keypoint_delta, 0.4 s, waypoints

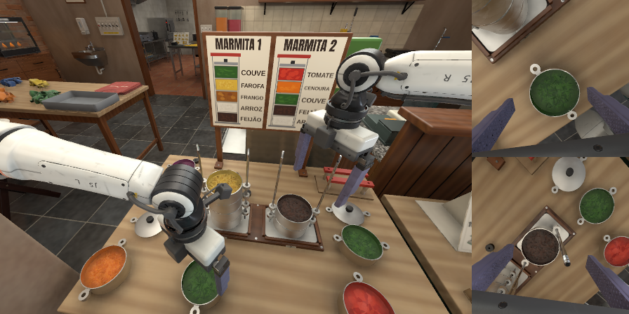R 206 326 326, 0 100 1, 45 1 -89, 128. L -84 457 179, -1 100 0, 80 0 -60, 128. Base. Head 0 37. Camera 548, 0 61 80, 100 0 0

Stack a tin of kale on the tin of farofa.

R614530457500500504499500493 L502514490496500486509502516 B500500500
